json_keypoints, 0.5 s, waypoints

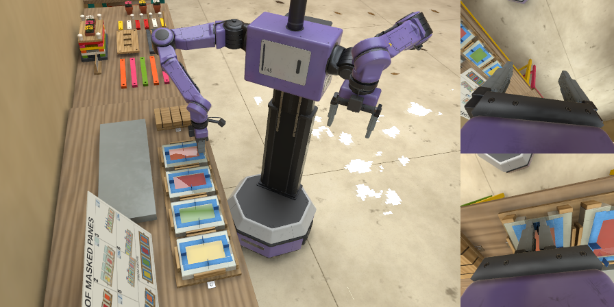R 410 -216 17, 0 0 -100, 76 65 0, 13. L 521 334 424, 0 0 -100, 0 100 0, 94. Base. Camera 1388 400 1054, -66 -32 -68, -46 89 2
{"right": {"points": [410.1, -216.6, 137.0, 397.1, -227.2, 17.0, 422.3, -205.4, 17.0]}, "left": {"points": [520.8, 334.5, 543.7, 520.7, 391.4, 423.7, 520.8, 277.4, 423.7]}, "base": [0.0, 0.0, 0.000]}

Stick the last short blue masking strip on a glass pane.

{"right": {"points": [410.0, -217.3, 133.5, 397.0, -227.9, 13.5, 422.2, -206.0, 13.5]}, "left": {"points": [520.7, 334.6, 543.7, 520.7, 391.5, 423.7, 520.8, 277.5, 423.7]}}
